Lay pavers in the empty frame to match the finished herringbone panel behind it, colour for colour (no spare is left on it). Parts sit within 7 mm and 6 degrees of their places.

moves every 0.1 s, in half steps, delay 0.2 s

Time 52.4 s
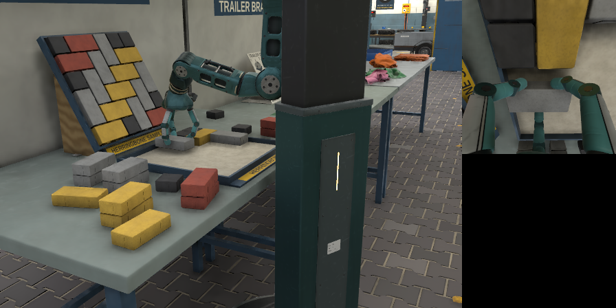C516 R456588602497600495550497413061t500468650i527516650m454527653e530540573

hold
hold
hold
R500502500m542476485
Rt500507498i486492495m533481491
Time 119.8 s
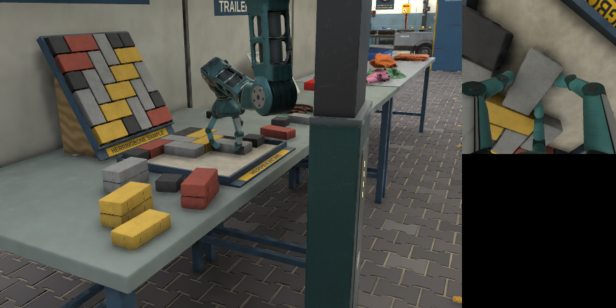C516 R498588585500600502451502413070t500445652i533519651m467519651e525539514

R498490496521500489500i515509501m485509501
R502492500519500489500t500496500i510506501m489506501
R507496508515500491500t500502500
R511498519510500495500t500505500
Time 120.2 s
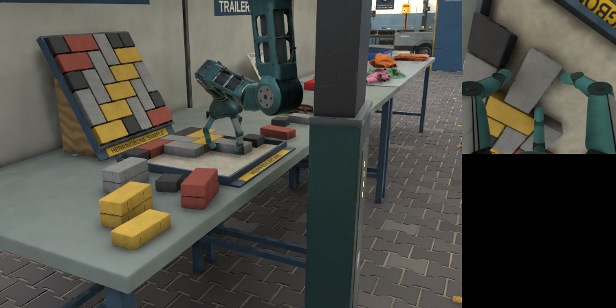C516 R498587585508599515452517414099t500436652i548527652m453527652e530539513

R516498529t500505500
R518498533t500504500
R518500533
R514500523
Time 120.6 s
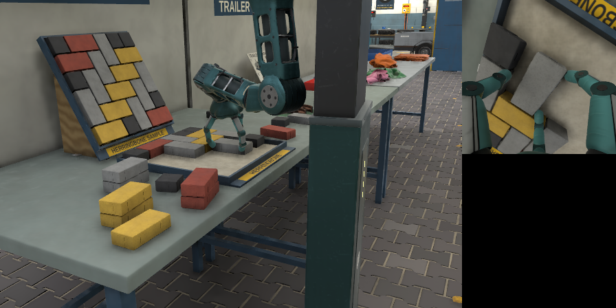C516 R500586589511597521453523415099t500441652i550529652m450529652e528539513

R507500514
hold
hold
hold
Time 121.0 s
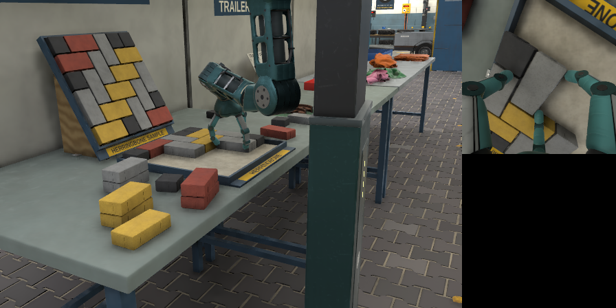C516 R502586593511597520453523415099t500442652i550529652m450529652e527539513

R500496498m500500501
R498488494
R498478494
R495472492
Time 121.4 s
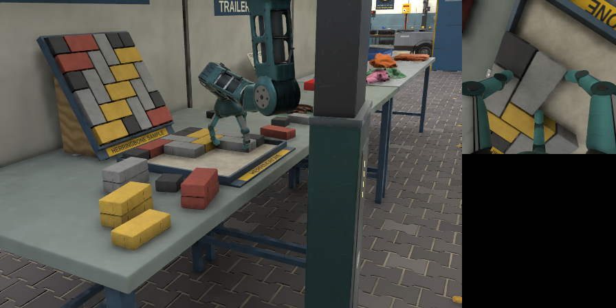C516 R502586593511597521453524415099t500442652i550529652m450529653e527539513

R485464481496494500500m500500499
R471462462494488500500
R456470437490480499500
R442478418488474499500
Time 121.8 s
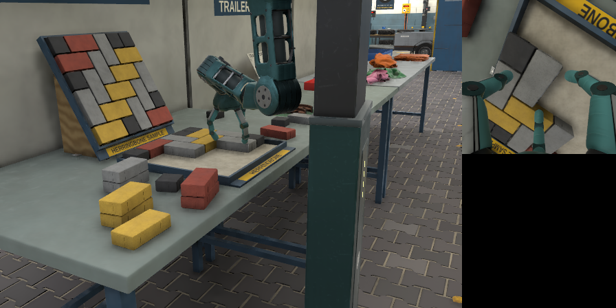C516 R500579590510597520455522414098t500442652i550529652m450529653e528539513

R436484410488472501500
R432488408488470503500
R432490408486470503500
R432490408486470503500
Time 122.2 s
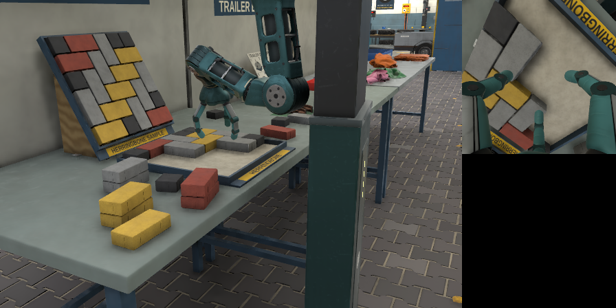C516 R488575573508599515471517406098t500442652i550529652m450529652e534538517

R432488408486470503500
R432488408486470503500
R432492408486470505500
R434498410488472505500
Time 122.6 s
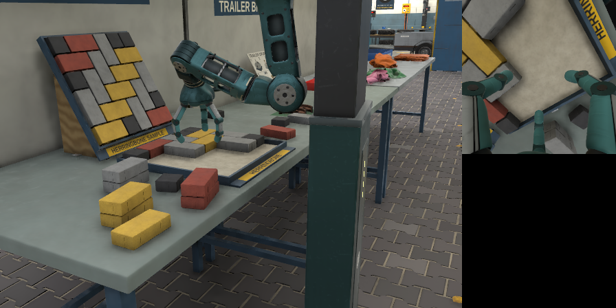C516 R475573555504600508492508401098t500442652i550529652m450529652e531539523

R447508427490478505500
R463516450492484503500
R480514475
R493506490
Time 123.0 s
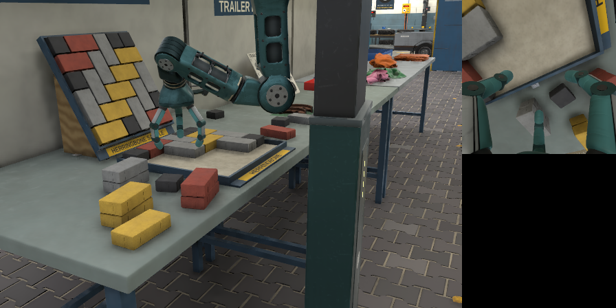C516 R463573538501600502509502400098t500442652i550529652m450529652e525540526

hold
R500500500
B500500499
B498500492
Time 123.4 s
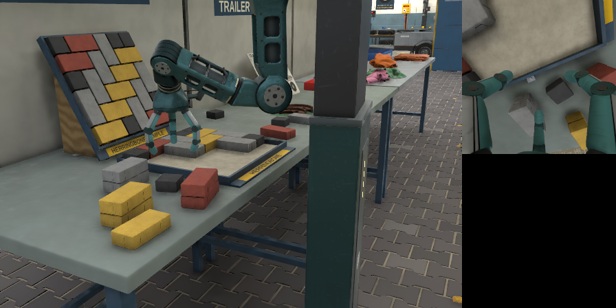C516 R461574536500600500512500401098t500442652i550529652m450529652e524540526

B494500479
B490500463
B487501449
R504498502 B484501438
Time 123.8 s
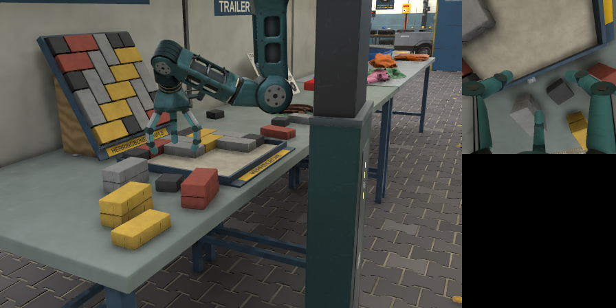C516 R463574538501600500508500400098t500442652i550529652m450529652e527540526

B481501430
B480501425
B479501422
B480501424
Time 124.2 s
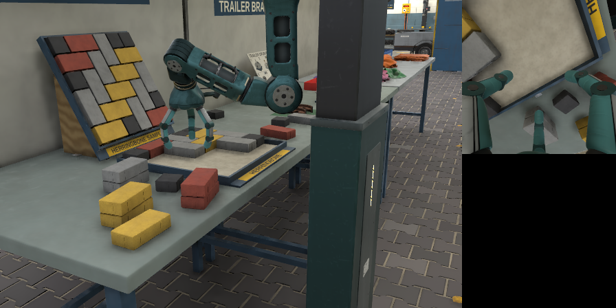C516 R474574548500600500490500401098t500442652i550529652m450529652e535540524

B481501429
B483501436
B486501448
B490501461
